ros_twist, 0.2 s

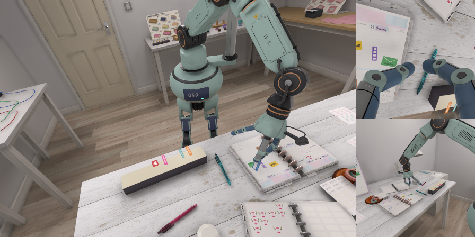R 553 198 865, 22 -28 -94, 6 -95 30, 79, tips 0 -10 148, 16 10 149, -98 57 127. Base. Camera 942 23 1353, -78 -14 -62, -6 99 -14

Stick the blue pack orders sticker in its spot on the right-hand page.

twist: {linear: {x: 0.003, y: 0.115, z: -0.083}, angular: {x: 0.01, y: 0.06, z: -0.81}}
gripper: {position: 0.079}
thumb: {thumb_x: 0.000, thumb_y: 0.000, thumb_z: 0.000}
index: {index_x: 0.000, index_y: 0.000, index_z: 0.000}
middle: {middle_x: 0.000, middle_y: 0.000, middle_z: 0.000}
cmd_vel: {linear: {x: 0.000, y: 0.000}, angular: {z: 0.00}}
